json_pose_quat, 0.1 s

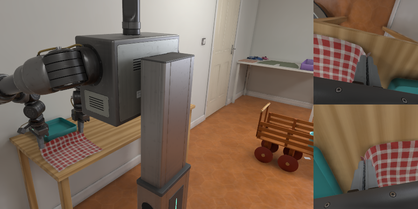R 534 -78 62, 8 3 -100, -100 4 -8, 2. L 547 151 61, 7 -4 -100, 100 -4 8, 2. Base. Camera -520 623 692, 55 -76 -36, -80 -60 3
{"right": {"position": [0.534, -0.078, 0.062], "rotation": [0.040, -0.694, 0.718, -0.015], "gripper": 0.002}, "left": {"position": [0.547, 0.151, 0.061], "rotation": [0.039, 0.719, 0.693, 0.015], "gripper": 0.002}, "base": [0.000, 0.000, 0.000]}

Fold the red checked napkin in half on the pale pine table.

{"right": {"position": [0.516, -0.077, 0.070], "rotation": [0.045, -0.694, 0.718, -0.022], "gripper": 0.000}, "left": {"position": [0.529, 0.152, 0.070], "rotation": [0.044, 0.719, 0.693, 0.021], "gripper": 0.000}}
